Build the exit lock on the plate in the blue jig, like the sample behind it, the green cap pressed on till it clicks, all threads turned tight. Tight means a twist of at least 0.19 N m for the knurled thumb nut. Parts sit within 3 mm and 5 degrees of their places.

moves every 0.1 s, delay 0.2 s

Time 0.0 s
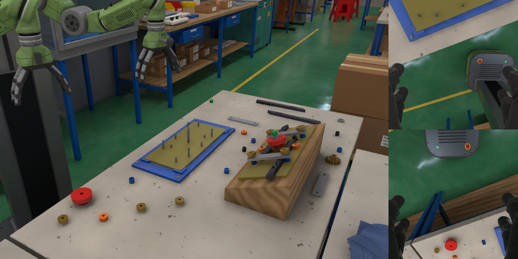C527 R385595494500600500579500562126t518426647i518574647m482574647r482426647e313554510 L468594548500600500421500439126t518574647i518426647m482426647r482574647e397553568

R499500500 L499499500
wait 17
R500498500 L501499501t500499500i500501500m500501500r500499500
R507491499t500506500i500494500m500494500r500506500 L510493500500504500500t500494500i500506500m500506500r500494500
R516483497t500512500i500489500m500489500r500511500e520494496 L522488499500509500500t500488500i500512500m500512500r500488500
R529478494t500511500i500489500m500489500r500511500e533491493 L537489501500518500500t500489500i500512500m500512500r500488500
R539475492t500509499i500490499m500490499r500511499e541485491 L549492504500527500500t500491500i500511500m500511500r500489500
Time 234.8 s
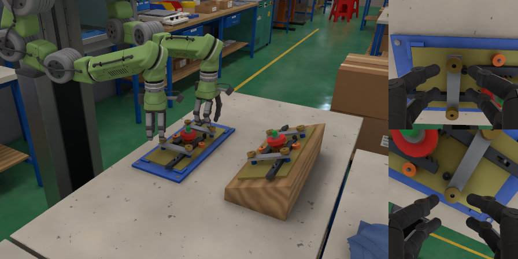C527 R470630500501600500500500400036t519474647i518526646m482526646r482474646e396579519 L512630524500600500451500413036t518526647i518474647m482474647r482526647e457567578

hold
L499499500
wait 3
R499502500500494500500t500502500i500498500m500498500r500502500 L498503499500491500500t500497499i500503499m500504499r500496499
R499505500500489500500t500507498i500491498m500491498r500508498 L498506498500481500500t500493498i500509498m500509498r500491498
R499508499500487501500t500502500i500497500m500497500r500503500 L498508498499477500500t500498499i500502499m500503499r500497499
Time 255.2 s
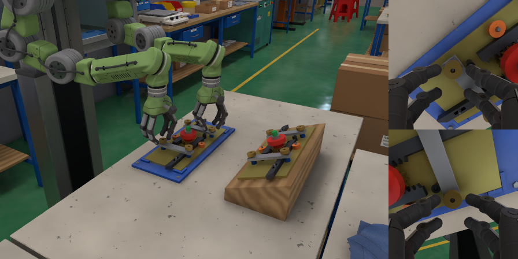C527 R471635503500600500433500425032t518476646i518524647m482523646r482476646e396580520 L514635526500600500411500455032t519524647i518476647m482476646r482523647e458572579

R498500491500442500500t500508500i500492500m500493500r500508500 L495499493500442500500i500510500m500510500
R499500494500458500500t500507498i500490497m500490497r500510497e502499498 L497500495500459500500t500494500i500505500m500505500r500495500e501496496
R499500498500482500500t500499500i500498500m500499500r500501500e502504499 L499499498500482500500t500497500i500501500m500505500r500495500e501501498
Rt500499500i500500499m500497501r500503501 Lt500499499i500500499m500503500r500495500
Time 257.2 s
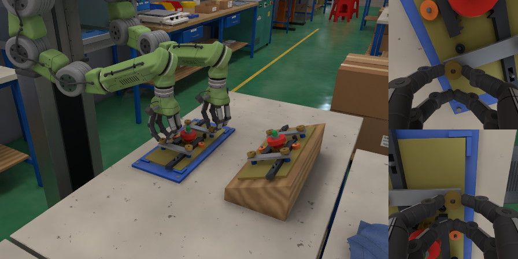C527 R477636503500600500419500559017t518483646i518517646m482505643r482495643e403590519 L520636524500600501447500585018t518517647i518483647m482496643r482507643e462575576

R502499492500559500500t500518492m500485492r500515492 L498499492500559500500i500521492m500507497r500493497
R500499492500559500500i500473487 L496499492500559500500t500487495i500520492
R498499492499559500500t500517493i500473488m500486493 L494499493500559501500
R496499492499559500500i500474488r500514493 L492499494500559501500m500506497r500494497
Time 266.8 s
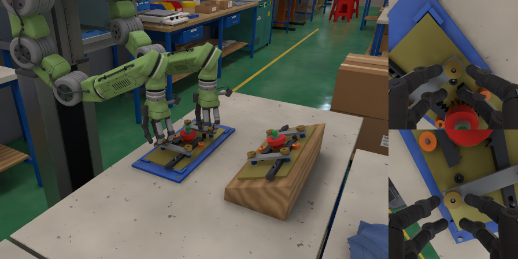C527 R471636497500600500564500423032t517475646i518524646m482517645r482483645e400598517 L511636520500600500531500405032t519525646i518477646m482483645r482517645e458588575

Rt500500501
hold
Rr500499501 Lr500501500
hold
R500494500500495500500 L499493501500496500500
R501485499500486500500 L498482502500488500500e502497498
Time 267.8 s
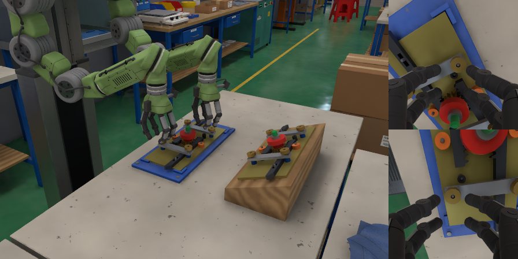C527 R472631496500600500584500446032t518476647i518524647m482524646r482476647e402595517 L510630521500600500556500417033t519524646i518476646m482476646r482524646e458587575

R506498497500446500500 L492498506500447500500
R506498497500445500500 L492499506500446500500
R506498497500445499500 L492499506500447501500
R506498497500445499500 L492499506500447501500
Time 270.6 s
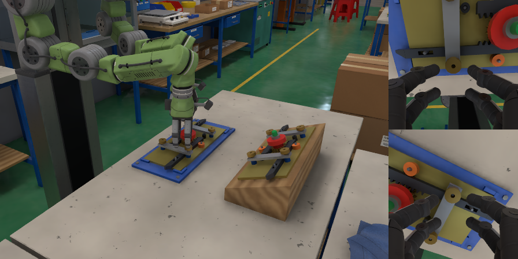C527 R491630487500600500495500400036t518474647i518526647m482526646r482474647e418574511 L490630537500600500445500417037t519526646i518474646m482474646r482526646e439579594

hold
hold
R499503500500493500500t500501500i500499500r500501500 L499502500500495500500t500498500i500502500m500502500r500498500
R498506499500485500500t500505499i500494499m500495499r500506499 L498506500500490500500t500496499i500506499m500506499r500494499
R498508498500483500500t500502500i500498500m500498500r500502500 L498508499500488500500t500499500i500502500m500501500r500499500
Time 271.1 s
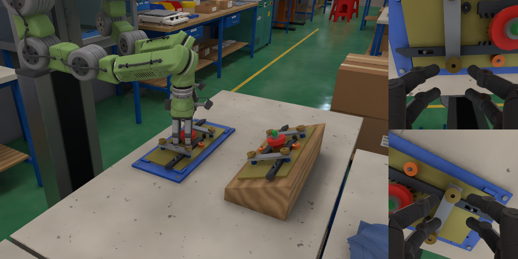C527 R491630487500600500496500400036t518474647i518526647m482526646r482474647e418575511 L490630537500600500446500416037t519526646i518474646m482474646r482526646e439579594

R499508498500484500500t500505499i500494499m500494499r500506499 L498509499500488500500t500496499i500506499m500506499r500494499
R499507499500490500500t500502500i500499500m500500501r500502500 L498507499500492500500t500489497i500515495m500515495r500485495
R499505499t500505500i500496500m500494501r500505500 L499505500t500497501i500503501m500503501r500497501
R499502500t500504500i500496500m500497500r500504500 Lt500498502i500497502m500501502r500499502
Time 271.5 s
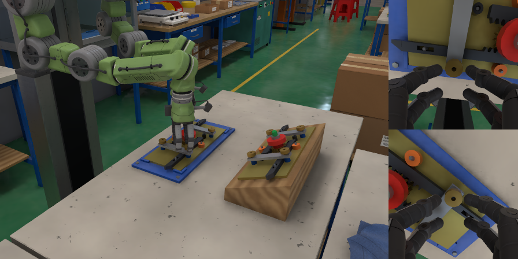C527 R491634486500600500520500402027t518478646i518522646m482522646r482479646e418575510 L490634536500600500461500408028t519522646i518479646m482479646r482521646e439579594

R500501501t500505500m500495500r500504500 L499502501t500504502m500499503r500501503
Rt501500500i500496500m500495500r500505500 Lt500499500i500501500m500501501r500499501
R499501500t500499500i500501500 L499501500t500490496i500515495m500513495r500487495
Rt500506498i500492498m500493498r500506498 Lt500479492i500528488m500525488r500475488
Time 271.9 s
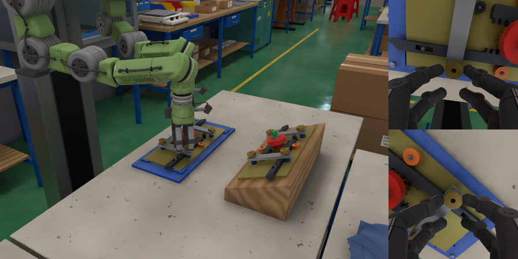C527 R491635486500600500521500402021t518482647i518519646m482518646r482483646e418575510 L490635536500600500462500408026t519521647i518479647m482484647r482516647e439580594

R499501501500504500500t500516494i500480492m500482492r500518492 L500500501500504500500t500476489i500534483m500530483r500470483
R499501504500525500500t500524489i500469484m500472484r500527484 L502500504500525500500m500521487r500479487
R499501508500547500500t500524488i500468483m500476485r500524485 L504501506500547500500t500477489i500533483m500521488r500479488
R501500509500557500500t500524489i500469485m500481489r500520489 L506501506500557500500i500532484m500520489
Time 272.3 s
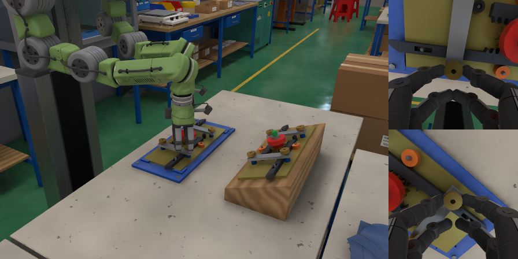C527 R491636487500600500514500401019t518483646i518517646m482507643r482494643e418576510 L490635536500600500455500411018t519517646i518483646m482495642r482505642e439580594

R503500509500559500500t500523490i500470485m500482490r500518490 L507500505500559500500t500478490r500480489
R505500507500559500500i500469485 L508500503500559500500i500531484
R506500506500559500500t500522490i500469485 L508500501500559500500
R507500504500559500500i500470486m500483491r500518491 L508500499500560500500
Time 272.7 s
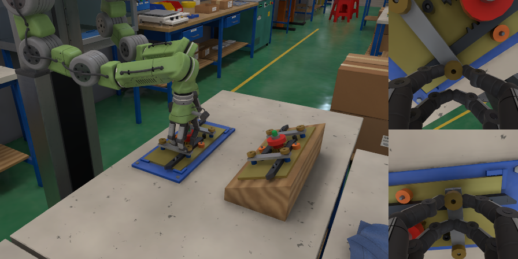C527 R492636490500600500435500424017t518484646i518517646m482505642r482495642e418580511 L493636539500600500403500474018t519517646i518483646m482495642r482505642e440583594

R508500502500559500500t500521491i500471486r500517491 L507500497500560500500i500530485m500519489r500481489
R508500500500560500500t500520491m500484492r500516492 L506500495500559500500t499479491m500518490
R507500499500560500500i500472487m500484492 L505500494500559500500t499480491r500482490
R507500497500559500500t500519492i500473488m500485493r500515493 L503500493500559500500i500530486
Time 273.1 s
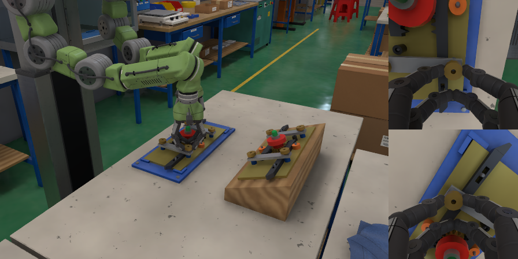C527 R496636492500600500400500502017t518484646i518518646m482506642r482495642e421582512 L497636538500600500419500559018t519517646i518483646m482495642r482505642e442586592

R506500495500559500500r500514493 L501500492500559500500i500529486
R504500494500559500500t500518492i500474488m500486492 L499500491500559500500
R503500493500559499500i500475489m500487493r500513493 L498500491500560500500
R501500492500559499500t501517493r500512494 L496500492500560499500
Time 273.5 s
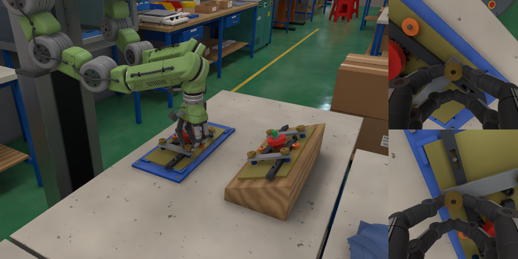C527 R499636490500600500439500580018t518484646i518518646m482506643r482495643e425584510 L499636534500600500495500600018t518517646i518483646m482495642r482505642e445589589

R499500492500559500500i500476490m500488494 L494500493500559499500
R497500492500559500500 L492500494500559500500t500481492m500517491r500483491
R495500493500560500500i500477490r500511494 L491500496500559500500
R494500494500559500500 L490500498500559500500
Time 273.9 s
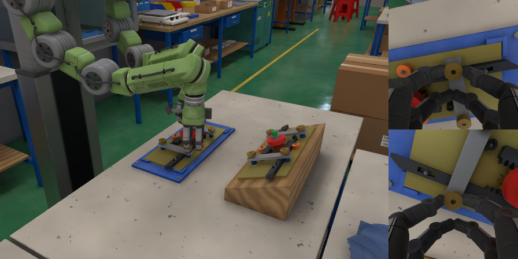C527 R500636486500600500523500597018t519483646i518517646m482506643r482495643e427585509 L497636531500600500575500566018t518517646i518483646m482495642r482505642e446591586

R492500495500559500500e500502498 L490500500500559500500e499514499
R491500497500559500500t500516494m500489495e498499499 L490500502500559500500e497511501
R490500498499559499500 L491500504500559500500i500527487m500516491e495502504
R490500500499559499500 L492500506500559501500e495498506
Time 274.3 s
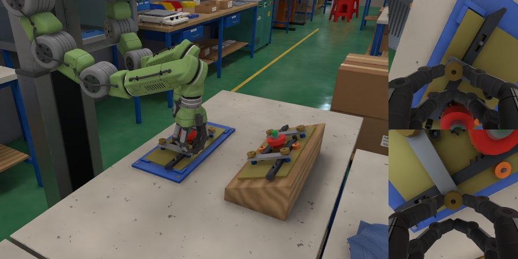C527 R497636483500600500590500543018t519484646i518518646m482506643r482495643e426587507 L493636530500600500599500483018t518517646i518483646m482495642r482505643e445595586

R490500502500560500500t500512495i500483494m500492496r500508496 L493500507500559501500t500485494i500521491m500512494r500488494e495499507
R491500504500559500500t500504499i500494498m500497499r500503499e498504500 L495500508500559500500t500495498i500507498m500504498r500496498e496504505
R493500505500555500500t500499500i500501500m500501500r500499500 L496500509500555500500t500501500i500499500m500499500r500501500
R495500504500534500500t500499500m500501500r500499500 L498500506500534500500t500501500i500499500m500499500r500501500
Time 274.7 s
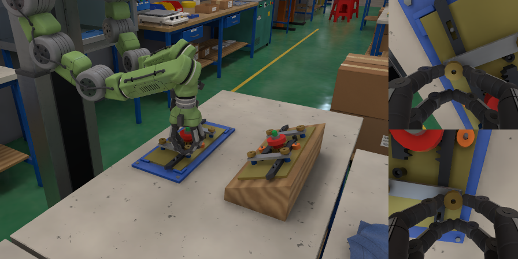C527 R494636483500600500590500456018t519483647i518518646m482506643r482495643e423590508 L490636532500600500549500413018t518517646i518483646m482495643r482505643e443596588

R498500502500512500500t500498500i500501500m500502500r500498500 L499500502500512500500t500501500i500498500m500499500r500501500
Rt500498500i500502500m500502500r500498500 Lt500502500i500498500m500498500r500502500
Rt500495500i500505500m500508501r500492501 Lt500506500i500494500m500492501r500508501
Rt500494499i500506500m500512502r500487502 L499499501m500488502r500512502
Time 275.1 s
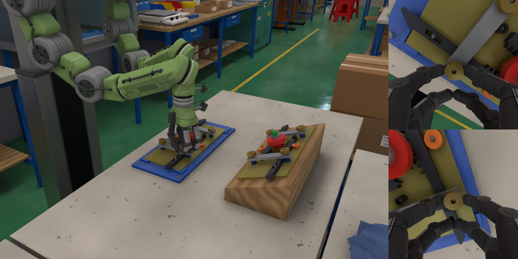C527 R492636484500600500564500424023t519480647i518520646m482508643r482493643e421591509 L490636534500600500509500400023t519520646i518481646m482493643r482508643e442598590

Rt500497499i500504500m500512502r500487502 Lt500502500i500496500m500487503r500513503
R499499500500499500500t500499500i500501500m500509502r500490502 L499499500500498500500i500499500
R502498498500480500500i500499500 L500499497500480500500m500494501r500506501
R505497496500457500500m500503501r500497501 L502498494500457500500m500497501r500503501
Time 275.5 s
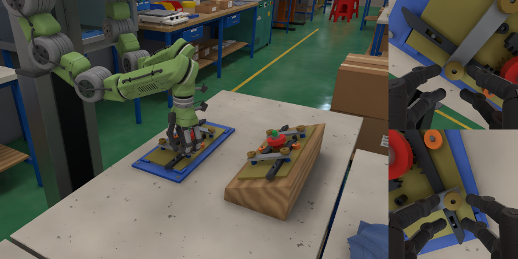C527 R492636484500600500565500424033t519475646i518525647m482520645r482481645e421591509 L489636534500600500510500400033t519525647i518476646m482481645r482519645e442598590

R507498496500444500500 L503498493500444500500
R508498498500441500500 L505499494500441500500
R508499500500441500500 L506499495500441500500m500499500
R508499502500441499500 L507499497500441499500
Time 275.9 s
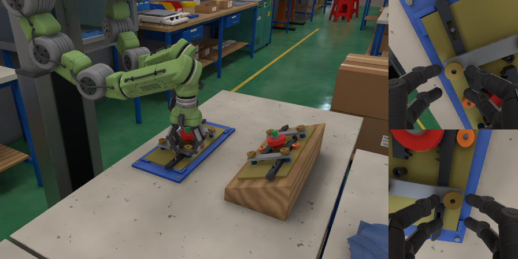C527 R495636483499600500598501478032t519476647i518524646m482523646r482477646e423589508 L491636531500600500568500427032t519524647i518476646m482477647r482523647e443594588

R507499504500441499500 L508499499500441499500
R506499506500441500500 L508499500500441500500e505494498
R505499507500441500500 L508499502500441500500
R504499508500441500500 L508499504500441499500
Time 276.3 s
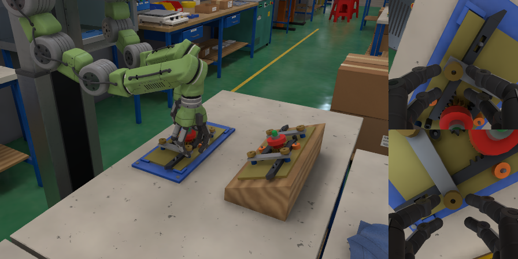C527 R498636484500600500578500562032t519476647i518524646m482523646r482477646e426585507 L494635530500600500600500507032t519524647i518476646m482476646r482524647e444590587

R502499510500441500500 L506500507500441499500
R500499510500441499500 L504499508500441499500
R497499509500441499500 L502499509499441500500
R495499508500441500500 L501499509499441500500
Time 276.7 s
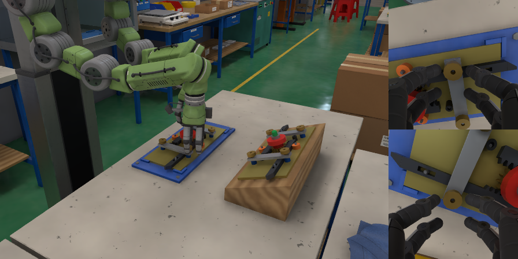C527 R500635487500600500501500600032t519476647i518524646m482523646r482477646e427582509 L498636532500600501557500582032t519524647i518476646m482476646r482524647e446586587

R494500508500441500500 L500499509500441500500
R493500507500441500500 L497499509500441500500
R491500505500441500500e497499502 L495500508500441500500e495495506
R490499503500441500500 L494500507500441500500
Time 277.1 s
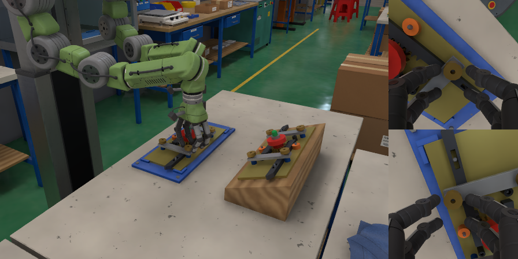C527 R499636491500600500423500563032t519476647i518524646m482523646r482477646e425581511 L498635536500600500472500596032t519524647i518476646m482476646r482524647e444582590

R490499501500441500500 L493499506500441500500
R490499499500441500500e497498500 L491499505501442500500e494496505
R491499497500441500500e498501499 L490499502500441500500e495501503
R492500495500441500500e498502499 L490500500500441500500e496502503
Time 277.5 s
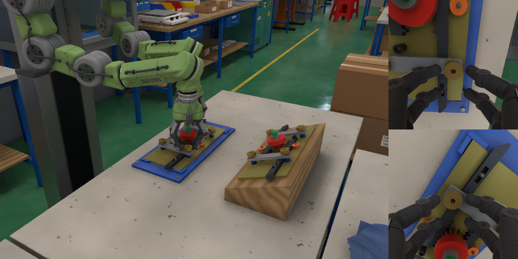C527 R495635492500600500402500479032t519476647i518524646m482523646r482477646e421580512 L496635539500600500408500539032t519524647i518476646m482476646r482524647e442579593

R493499494500441500500e499502499 L491500498500441500500e497503501
R494500493500441500500t500502500i500499500m500499500r500501501e499502499 L491500497500441500500t500498500i500501500m500501500r500498500e498501500
R496500492500441500500t500508500i500493500m500495500r500506501e500502498 L492500496500441500500t500493500i500507500m500507500r500495500e499501499
R498500491500443500500t500505500i500490500r500510500e501502498 L493500494500443500500t500495500i500510500m500510500r500495500e500498497
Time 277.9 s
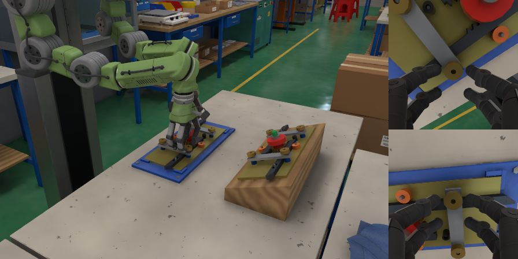C527 R492635489500600500454500411032t519476647i518524646m482523646r482477646e419581511 L492636538500600500412500453032t519524647i518476646m482476646r482524647e439580594

R499500494500461500500t500505500i500495500m500495500r500506500 L495500495500461500500t500495500i500504500m500505500r500495500
R500499498500484500500t500501500m500495500r500505500 L498499498500484500500t500501500i500499500m500505500r500495500
Ri500501500m500495500 Lt500497499i500504499m500503499r500497499
Rt500505498i500494498m500496498r500505498e498475501 Lt500488496i500518494m500516494r500485494
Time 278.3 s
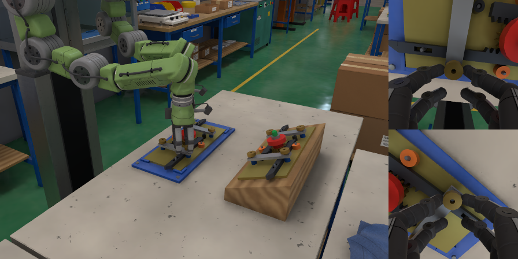C527 R491636486500600500520500402021t519481647i518518647m482518646r482484647e418581510 L490636536500600500461500408022t518519647i518481647m482483647r482518647e439579594

Rt500513494i500481492m500485493r500517492 Lt500479491i500530486m500526487r500474487
Rt500521490i500469485m500475487r500527485 Lt500476489i500534482m500529484r500471484
R499499501500502500500t500523489i500467482m500475486r500526485 L499499501500501500500t500477489i500532483m500519489r500480489
R499499503500520499500i500467483m500480489r500520489 L501499503500520500500i500532484r500481490
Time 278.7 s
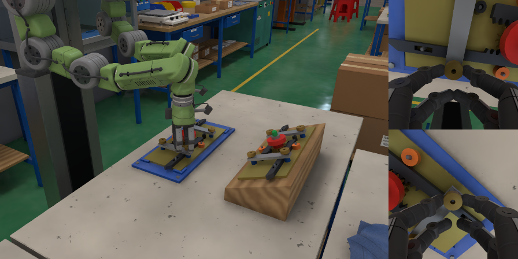C527 R491636486500600500521500402018t519483646i518517646m482508643r482494643e418581510 L490636536500600500462500408019t518517646i518483646m482495642r482506642e439579594

R499499507500543499500t500522490i500468484m500481490r500519489 L503499506500544500500t500479490i500531485m500517491r500483491
R500499509500556500500i500469484m500482490r500518490 L505499507500556500500t500480491i500530486
R502499509500559500500t500521491i500470485m500482491 L507500506500558500500i500529487m500516492r500484492
R504499508500559500500e502503501 L508500504500559500500e505512497
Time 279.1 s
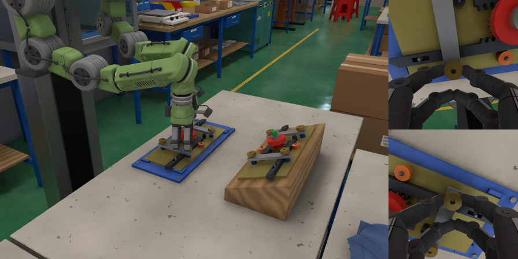C527 R491636488500600500479500402017t519483646i518516646m482507642r482496642e418583511 L491636538500600500427500432018t519517646i518483646m482495642r482506642e439580594

R506499507500559500500i500471486m500483492r500517491 L508499502500560500500t500481492i500528487m500515492r500485492
R507499505500559500500t500520491r500516491 L508499500500559500500
R508499503500559499500t500519492i500472487m500485492r500515492 L507500497500559500500t500482493i500527488m500514493r500486493
R508499501500560499500t500518492i500473487 L506499495500559500500
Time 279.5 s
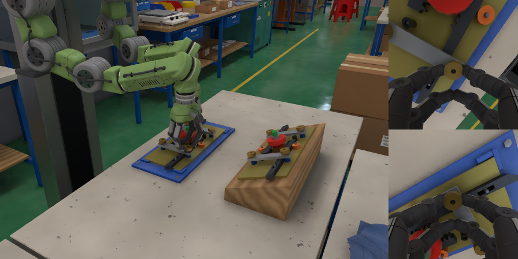C527 R494636491500600500411500455017t519483646i518517646m482507643r482496642e420585512 L495636539500600500401500514018t519517646i518483646m482496642r482506643e441585593

R508499499500559500500i500473488m500486493r500514493 L505499494500559500500t499483493i500526489m500513494r500487494
R508499497500559500500t500517493i500474488m500487493r500513493 L504500493500560500500t499484493i500525489m500512494r500488494
R507499496500559500500 L502500492500559500500t500485494i500524490m500511495r500489495
R505499494500559500500m500487494 L500499492500559501500i500523490m500510495r500490495
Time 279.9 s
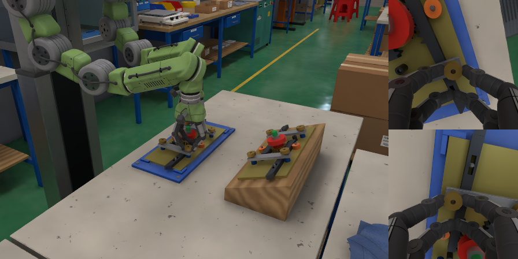C527 R498636491500600500409500541017t519484646i518517646m482507643r482496643e424586511 L498636537500600500448500586018t519517646i518483647m482495643r482506643e444587591

R504499493499559500500 L498499492500559501500t500486495i500522491m500509496r500491496
R502499492499559499500 L495500492500560500500
R500498491500559499500t500516494i500475489m500488494r500512494 L493500493500560500500i500521491m500508496r500492496
R498498491500559500500 L492499494500559500500t500487494i500520492m500507496
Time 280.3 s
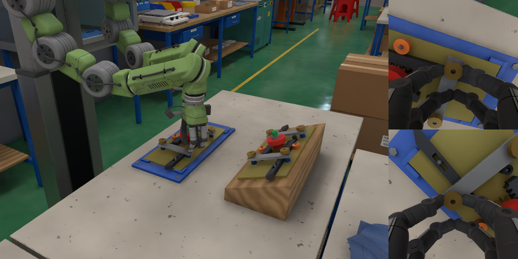C527 R500636488499600500475500597017t519483646i518517646m482507643r482496643e427587510 L498636533500600500534500594019t519517647i518483647m482495643r482507643e446590587

R496499492500559500500i500476489 L491499496500559500500t500487495i500519493m500507497r500493497
R494499493499559500500t500515494i500477490m500489495r500511495 L490500498500559500500m500506497r500494497
R493499494499559500500m500490495r500510495 L490499500500559500500r500493497
R491499496500560500500t500514494i500478491m500491496 L490499502500559500500
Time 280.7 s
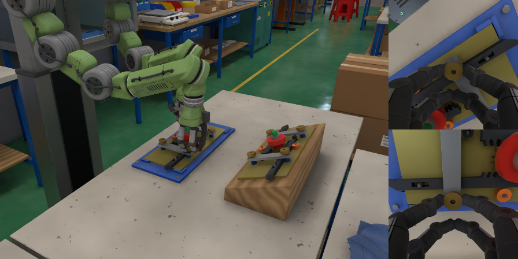C527 R499636485500600500560500580018t519483647i518517646m482507643r482496643e427589508 L496636530500600500595500532019t518517647i518483647m482495643r482507643e446593586

R490499497500560500500i500479491r500509495 L490500504500559500500
R490499499500559500500m500492496 L491500506500559500500e496500504
R490499501500559500500t500512496i500482493m500493497r500507497e497501500 L492499507500559500500t500489496i500515494m500505498r500495498e495498505
R491499504500559500500t500505499i500492498m500497499r500503499e494506502 L494499509500559500500t500496498i500507498m500502499r500498499e498499503
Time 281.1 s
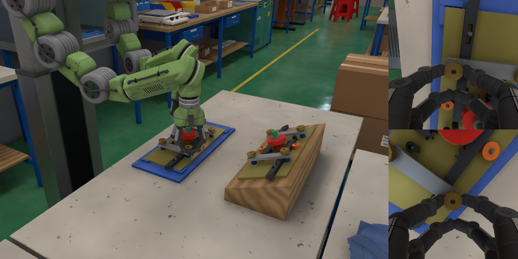C527 R496636483500600500600500504018t519483647i518517646m482507643r482496643e425592507 L492636530500600500585500447019t518517647i518483647m482495643r482507643e444596587

R492499505499557500500t500499500i500501500m500501500r500499500e498504501 L496500509501558500500t500501500i500499500m500499500r500501500e498507504
R494499504500539500500i500501500r500499500 L497500507501539500500i500499500m500499500
R497499502500516500500t500499500i500502500m500502500r500498500 L499499503500515500500t500501500i500498500m500498500r500502500
Rt500498500i500502500m500502500r500498500 Lt500502500i500498500m500498500r500502500
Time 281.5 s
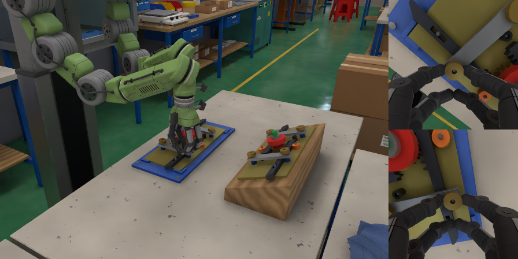C527 R493636484500600500569500428021t518481647i518518647m482508644r482494643e422594508 L490636534500600500516500401021t518519647i518482647m482494643r482508643e442597589

Rt500496499i500504499m500505500r500495500 Lt500504499i500495499m500495500r500505500
Rt500493499i500505500m500511502r500487502 Lt500506499i500495500m500487502r500511502
Rt500496500i500503500m500511503r500486503 L499500500500500500500t500503500i500496500m500487503r500512503
Rt500499500i500502500m500510502r500488502 Lm500489502r500510502
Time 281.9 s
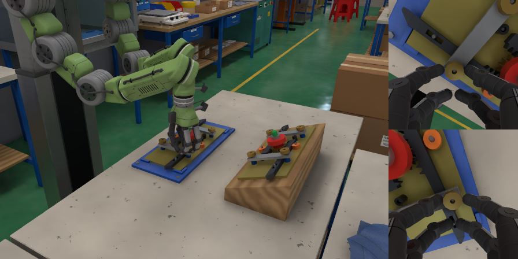C527 R492636484500600500564500423027t518478647i518521647m482512643r482491643e422594508 L490636534500600500510500400028t518522647i518479647m482490643r482511643e442598590

R501499499500485500500m500506501r500493501 L499499498500485500500t500499500m500493501r500506501
R504498497500461500500r500496501 L501498495500460500500m500496501r500503501
R506498496500445500500m500502501 L503498493500445500500
R507499497500441500500 L504498493500442500500
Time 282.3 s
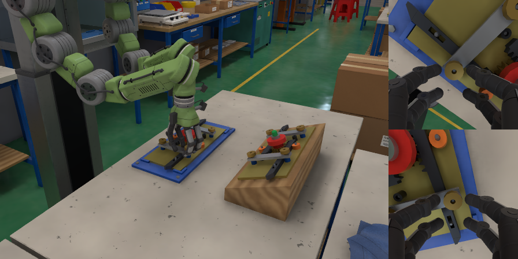C527 R493636484500600500576500435032t518476646i518524647m482523646r482478646e422594508 L490636533500600500527500404032t518524647i518476647m482478646r482522646e442597589

R508499499500441500500 L506499495500441499500
R508499502500441500500 L507499496500441499500
R508498504500441499500 L508499498500441500500
R507499506500441500500 L508499501499441500500
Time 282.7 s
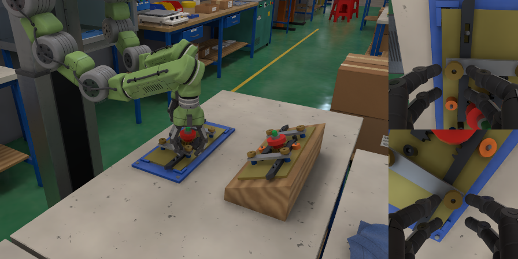C527 R496636483499600500598501518032t518476646i518524647m482524647r482476647e425590507 L492636530500600501591500459032t518524647i518476647m482476647r482523647e444592587

R505499507500441500500 L508499503500441499500
R504499508500441500500 L507499504500441499500
R502499509500441500500 L506499505500441500500
R500499509500441500500 L505500507500441500500
